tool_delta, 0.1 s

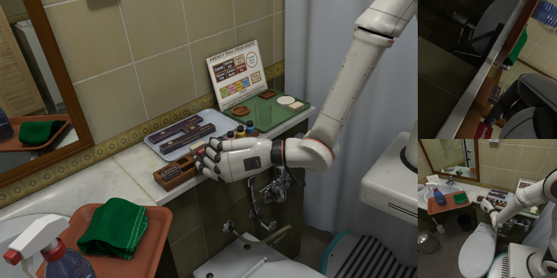R -64 529 729, -62 15 77, -78 -1 -62, 26, tips 21 34 176, 21 100 178, 9 64 89, -15 61 79, -31 60 72. Base. Camera 577, -6 55 83, 99 12 0

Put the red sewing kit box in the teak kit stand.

R502501500500500500485t501511498i501489498m500500500r500500500l501499500 B500500500
